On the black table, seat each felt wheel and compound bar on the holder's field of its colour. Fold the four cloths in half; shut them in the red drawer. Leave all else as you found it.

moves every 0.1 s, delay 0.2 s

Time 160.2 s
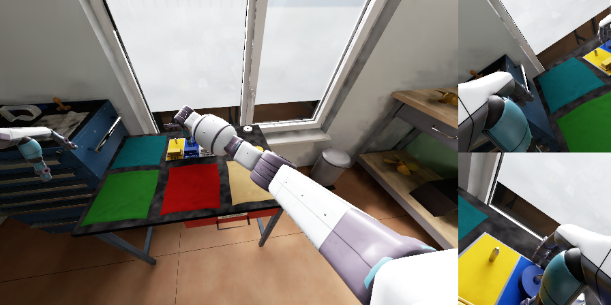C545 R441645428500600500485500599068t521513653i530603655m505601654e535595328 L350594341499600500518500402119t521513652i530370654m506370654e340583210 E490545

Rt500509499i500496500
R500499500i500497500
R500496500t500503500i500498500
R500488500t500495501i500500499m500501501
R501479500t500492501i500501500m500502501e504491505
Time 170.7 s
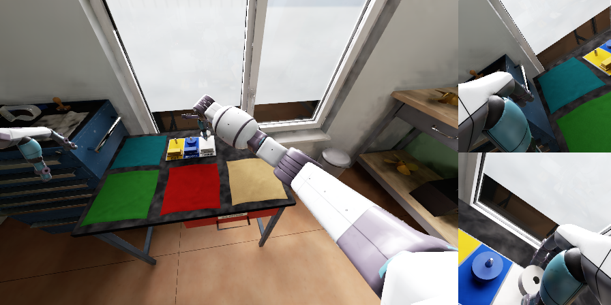C545 R463635431500600500485500599050t522520653i530591654m506590654e555595331 L350594341499600500518500402119t521513652i530370654m506370654e340583210 E490545

R500506500
R500506500
R500505500
R500505500
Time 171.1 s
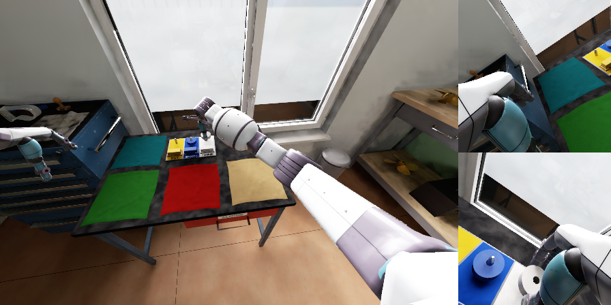C545 R463638431500600500485500599050t522520653i530591654m506590654e554596330 L350594341499600500518500402119t521513652i530370654m506370654e340583210 E490545

R500505500
R500506500
R500506500
R500506500
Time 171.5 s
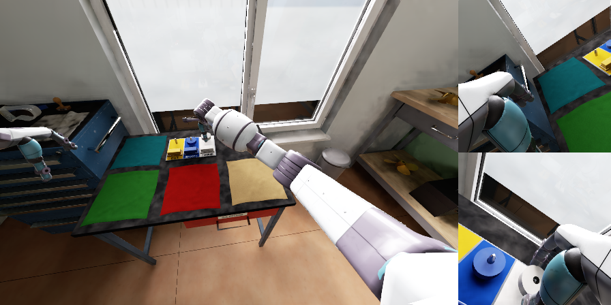C545 R463640431500600500485500599050t522520653i530591654m506590654e554596330 L350594341499600500518500402119t521513652i530370654m506370654e340583210 E490545

R500505500
R500505500
R500505500
R500505499
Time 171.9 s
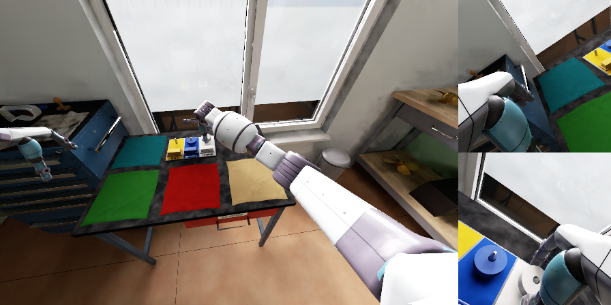C545 R463642431500600500485500599050t522520653i530591654m506590654e554597329 L350594341499600500518500402119t521513652i530370654m506370654e340583210 E490545

R500505500
R500505500
R500505500
hold
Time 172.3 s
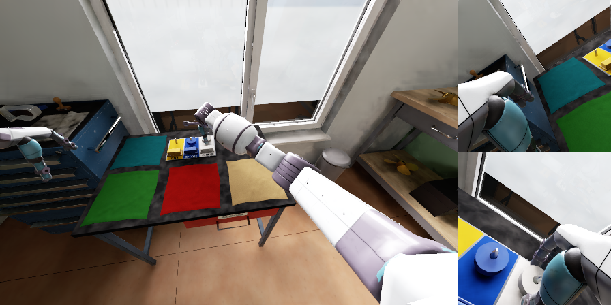C545 R463644431500600499485501599050t522520653i530591654m506590654e554598329 L350594341499600500518500402119t521513652i530370654m506370654e340583210 E490545

hold
hold
Rt501513498i500491498m500496499
Rt500504500i500497500m500499500
Rt500499500i500501500m500501500
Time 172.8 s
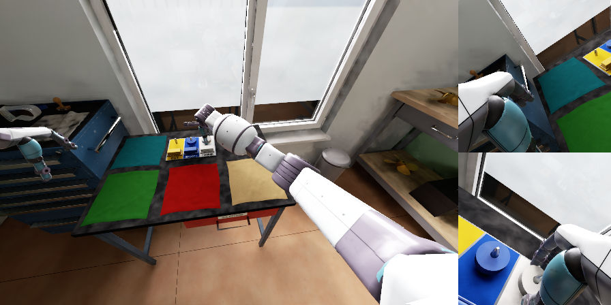C545 R463645431500600500485500599050t522520653i530591654m506590654e553599328 L350594341499600500518500402119t521513652i530370654m506370654e340583210 E490545

hold
Ri500501500m500501500
Rt500499500i500501500m500501500
Rt500497500i500503500m500503500
Rt500494500i500508500m500509500
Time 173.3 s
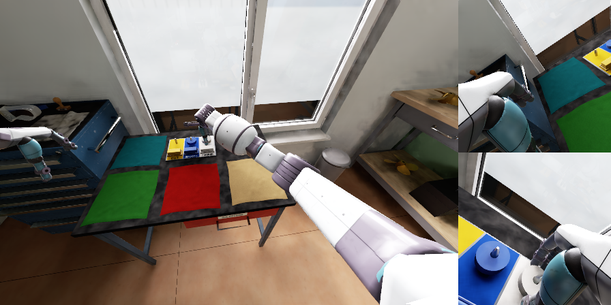C545 R463645431500600500485500599053t522518653i530592655m506592654e553599328 L350594341499600500518500402119t521513652i530370654m506370654e340583210 E490545

Ri500508500
Rt500498500
hold
Rt500501500
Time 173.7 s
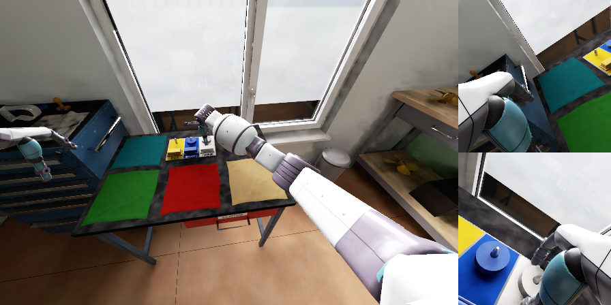C545 R463645431500600500485500599065t521514653i530599655m506599655e553599328 L350594341499600500518500402119t521513652i530370654m506370654e340583210 E490545

Rt500501500
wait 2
R500497500
R500492500
R500483500
R501475500t500498500i500502500m500502500
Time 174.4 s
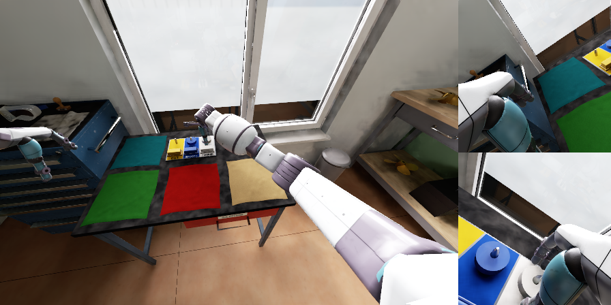C545 R463644431500600500485500599066t521514653i530601655m506601655e554599328 L350594341499600500518500402119t521513652i530370654m506370654e340583210 E490545

R505466499t500495500i500505500m500505500e509488507
R511463497e515488507
R522472494500503500500e522494502
R531485491500505500500e527502497
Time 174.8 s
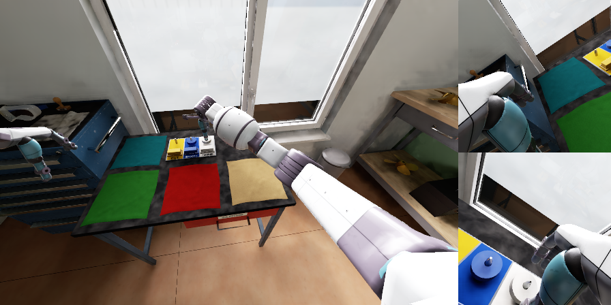C545 R464633431500600500485500599072t521512653i530604655m506604655e555596330 L350594341500600500518500402119t521513652i530370654m506370654e340583210 E490545

R538496489499506500500e532507493
R540499488499506500500e534508491
R542501488499506500500e535507490
R542501488499506500500
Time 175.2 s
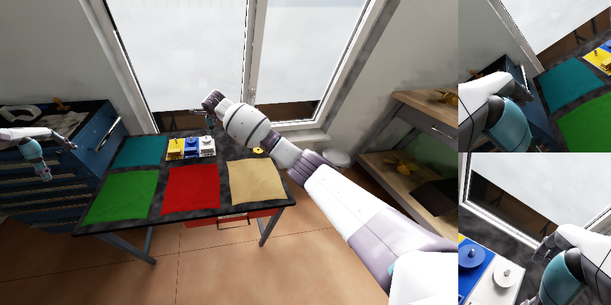C545 R477627427500600500491500600076t521510653i530606655m506606655e566595329 L350594341500600500518500402119t521513652i530370654m506370654e340583210 E490545

R542502488499506500500
R541500488499506499500
R542501488499506499500
R542501488499505500500
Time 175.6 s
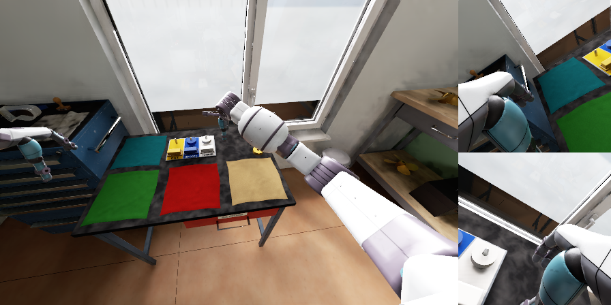C545 R494627422499600500500500600076t521510653i530606655m506606655e581599325 L350594341500600500518501402119t521513652i530370654m506370654e340583210 E490545

R542501488500505500500e534501486
R541500488500506499500e533498486
R541501488499506499500e531499486
R541500488499506500500e530499484
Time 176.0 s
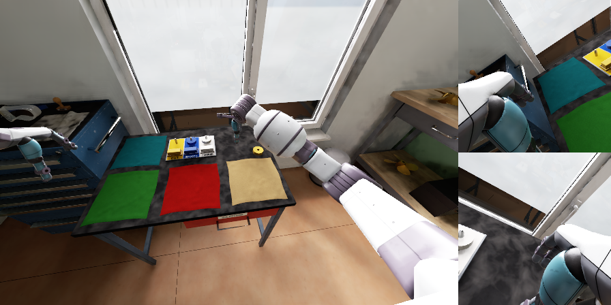C545 R511627417500600501507499600076t521510653i530606655m506606655e594601319 L350594341500600500518501402119t521513652i530370654m506370654e340583210 E490545

R541501488499506500500e530499484
R540501489500506500500
R538508489499505500500
R533513491499504500500
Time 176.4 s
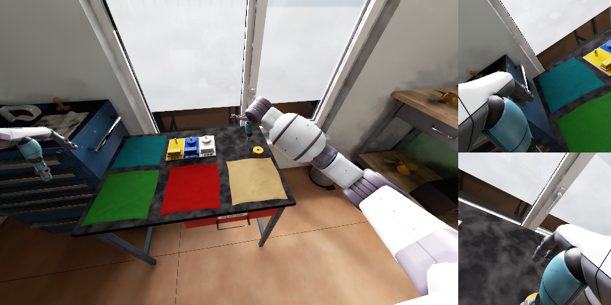C545 R528627413500600500516500599076t521510653i530606655m506606655e608600312 L350594341500600500518501402119t521513652i530370654m506370654e340583210 E490545

R521520494
R509523498500501499500
R501520499
R499513500
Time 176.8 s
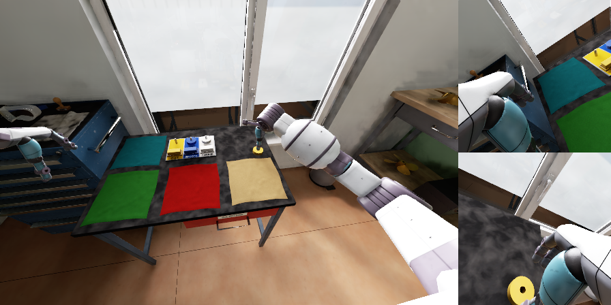C545 R539634409499600500521501598076t521510653i530606655m506606655e617601305 L350594341499600500518501402119t521513652i530370654m506370654e340583210 E490545

R500506500
hold
R500500500
hold
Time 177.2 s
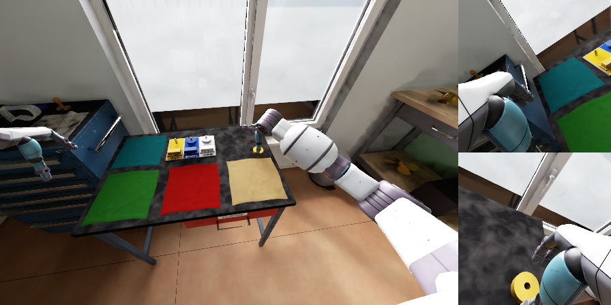C545 R540638409500600500521500598076t521510653i530606655m506606655e617603303 L350594341499600500518500402119t521513652i530370654m506370654e340583210 E490545

hold
hold
R500501500t500501500i500499500m500499500
R500503500
R500506500
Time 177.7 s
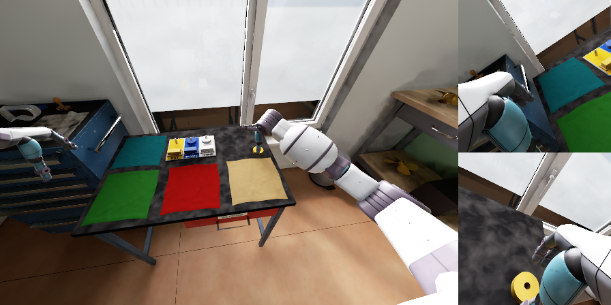C545 R540638409500600500521500598076t521510653i530606655m506606655e617603303 L350594341499600500518500402119t521513652i530370654m506370654e340583210 E490545

R500509500e501500499
R500512500
R500514501
R499514500
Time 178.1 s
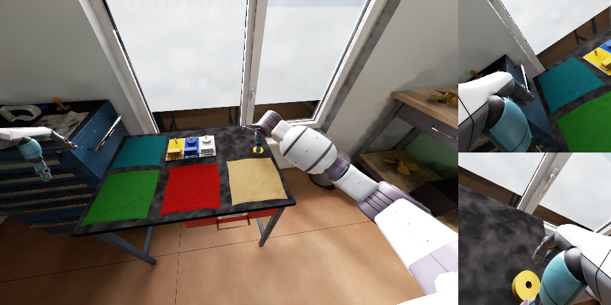C545 R540641409500600500521500598074t521511653i530605655m506605655e617604303 L350594341499600500518500402119t521513652i530370654m506370654e340583210 E490545

R499512500
R499508500
R500505500
hold
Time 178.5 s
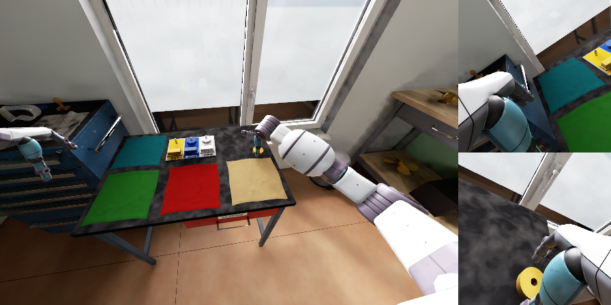C545 R540646409500600500521500598074t521511653i530605655m506605655e616605302 L350594341499600500518500402119t521513652i530370654m506370654e340583210 E490545

hold
R500500500t500501500i500498500m500498500
Rt500505500i500495500m500495500
Rm500495500
Ri500495500m500495500
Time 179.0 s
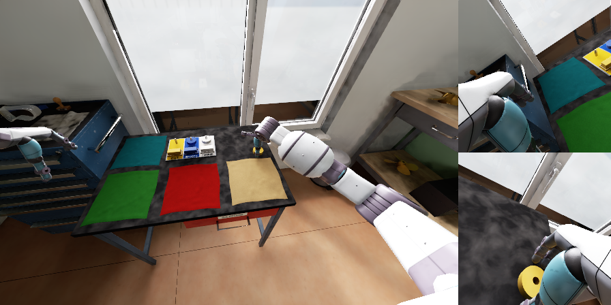C545 R540647409500600500521500598073t521511653i530604655m506604655e616606302 L350594341499600500518500402119t521513652i530370654m506370654e340583210 E490545

Rt500504500i500495500m500495500
Rt500504500i500495500m500495500
Rt500504500i500495500m500495500
Rt500504500i500495500m500495500
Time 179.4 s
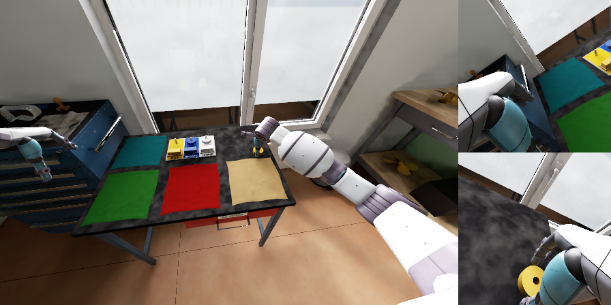C545 R539647409500600500521500598061t522516653i530598655m506598655e616606302 L350594341499600500518500402119t521513652i530370654m506370654e340583210 E490545

Rt500504500i500495500m500495500
Rt500504500i500495500m500495500
Rt500501500i500499500m500499500
Rt500507499i500496499m500499499
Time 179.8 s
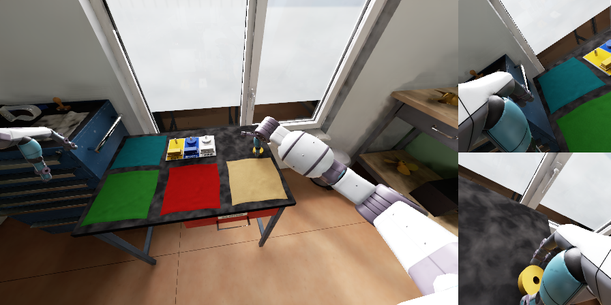C545 R539647409500600500521500598052t522519654i530592655m506592655e616606302 L350594341499600500518500402119t521513652i530370654m506370654e340583210 E490545

Rt501514498i500493499m500497499
Rt501518497i499490498m500495498
hold
Rt501517498i499487498m500493499
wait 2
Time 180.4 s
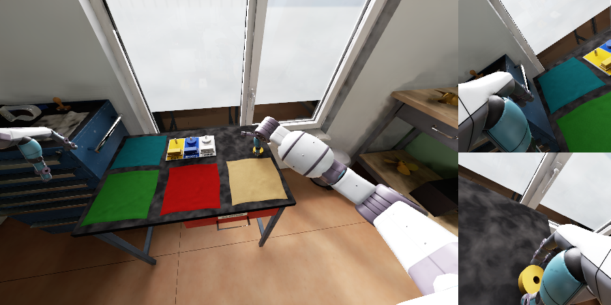C545 R539647409500600500521500598050t522522653i530592655m505592654e616606302 L350594341499600500518500402119t521513652i530370654m506370654e340583210 E490545

Ri500488498
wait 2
R500496500
R500491500
R500483500
R499476500
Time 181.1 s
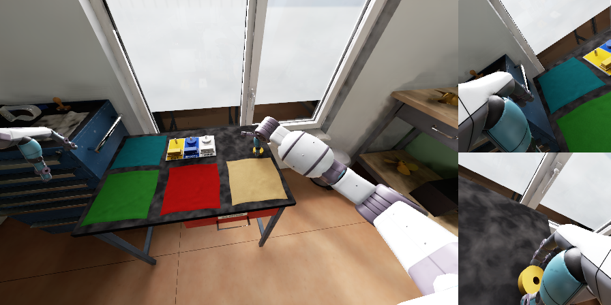C545 R539647409500600500521500598050t521521653i530591655m505591655e616606302 L350594341499600500518500402119t521513652i530370654m506370654e340583210 E490545

R494467501e499489511
R487463502e493488515
R476472503500498500500e485492517
R466485504499496500500
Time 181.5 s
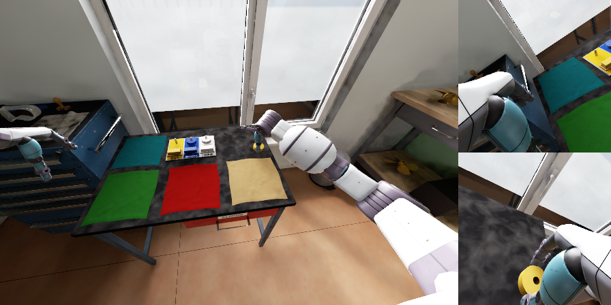C545 R539638409500600500521500598050t521521653i530591655m505591655e616603304 L350594341499600500518500402119t521513652i530370654m506370654e340583210 E490545

R460496505499495500500
R457497506500495500500
R456499506500495500500
R456498506500496500500
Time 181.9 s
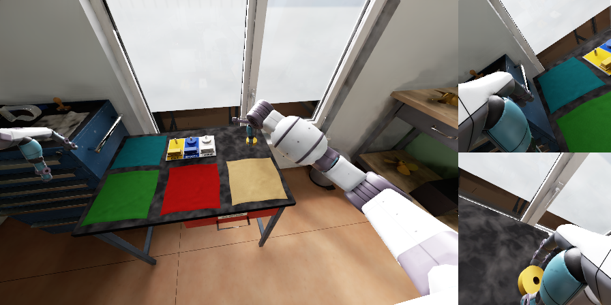C545 R526630411500600499517501599050t521521653i530591655m505591655e608602311 L350594341499600500518500402119t521513652i530370654m506370654e340583210 E490545

R456499505500496500500e470499515
R456499506501495500500
R457499506501495500500
R456500506500495501500
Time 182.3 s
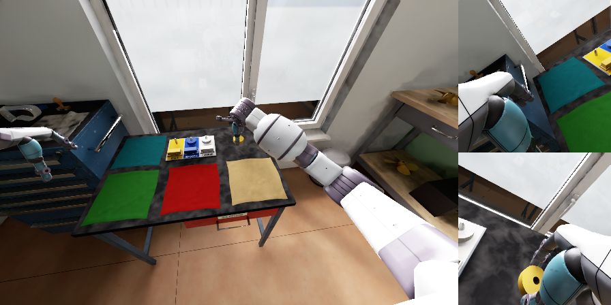C545 R508629413500600499510501599050t522521653i530591655m505591655e594602318 L350594341499600500518500402119t521513652i530370654m506370654e340583210 E490545

R456499505500496501500
R456499505501496500500e468496512
R456498506501495500500
R457499506501495500500
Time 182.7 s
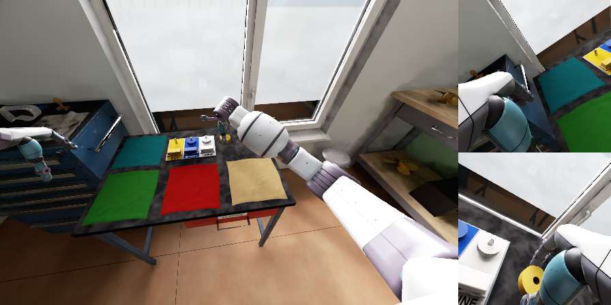C545 R490629416500600499504501600050t522521653i530591655m505591655e580602323 L350594341499600500518500402119t521513652i530370654m506370654e340583210 E490545

R456499505500495501500
R456499505500496501500
R456498506501496500500e465491508
R456499505501496500500e466489507
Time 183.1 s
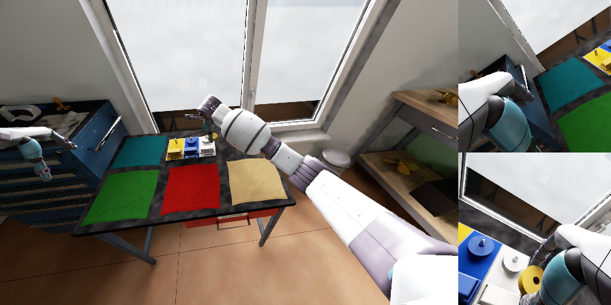C545 R472629418500600499497501600050t522521653i530591655m505591655e566600327 L350594341499600500518500402119t521513652i530370654m506370654e340583210 E490545

R457499505501495500500
R457499506501495501500
R457500506500495501500
R456499505500496501500
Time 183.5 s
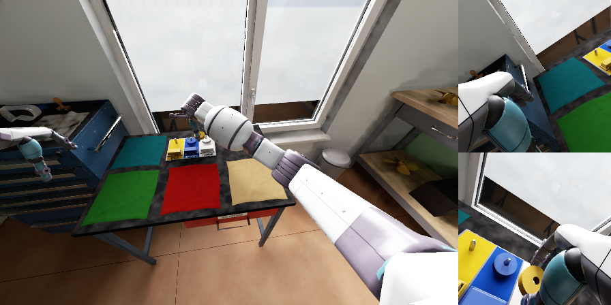C545 R454628420500600499491501600050t522521653i530591655m505591655e551595330 L350594341499600500518500402119t521513652i530370654m506370654e340583210 E490545

R456499505501496500500
R456499505501495500500t500518497i500489498m501494498
R458500505501495500500e465480502
R461502505501495501500e471474505
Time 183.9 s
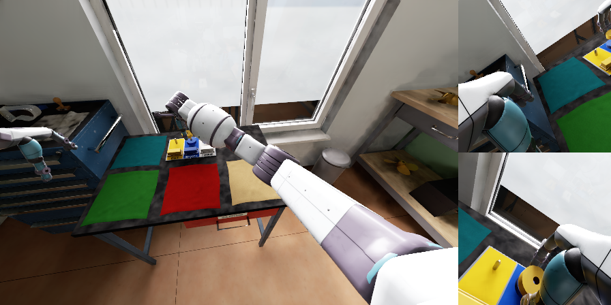C545 R436628422500600499484501599050t522521653i530591655m505591655e534591331 L350594341499600500518500402119t521513652i530370654m506370654e340583210 E490545

R471508504e480477505
R482514503e487485503
R493516502e495493502
R498511501e500497501
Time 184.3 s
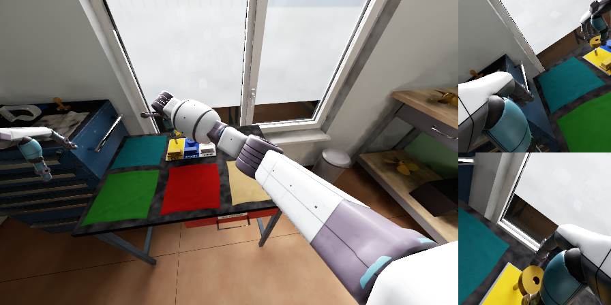C545 R420629424500600499478501598050t521521653i530591655m506591655e521581332 L350594341499600500518500402119t521513652i530370654m506370654e340583210 E490545

R500504500e502499501
hold
R500501500
hold
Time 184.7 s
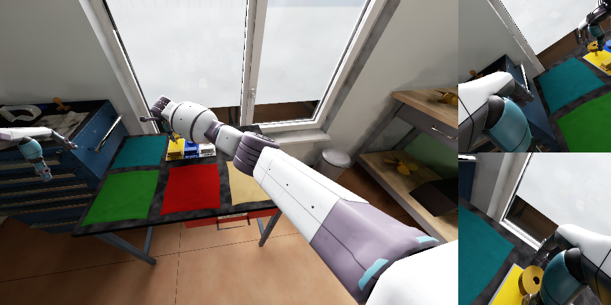C545 R418634425500600500478500598050t521521653i530591655m506591655e519579332 L350594341499600500518500402119t521513652i530370654m506370654e340583210 E490545

hold
R500502500
R501504500e502496502
R501505501t502518497e502494503
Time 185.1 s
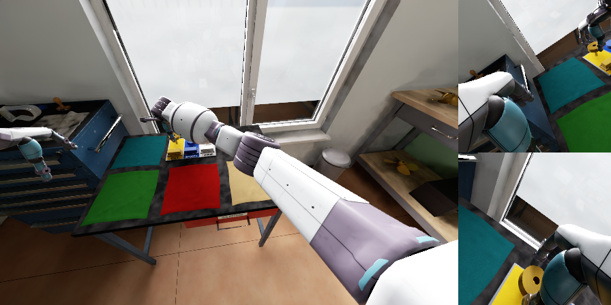C545 R418634425500600500478500598050t521521653i530591655m506591655e520579332 L350594341499600500518500402119t521513652i530370654m506370654e340583210 E490545

R501504502e502493503
R500507500e501496502
R500505500e501496502
R500505500e501496502
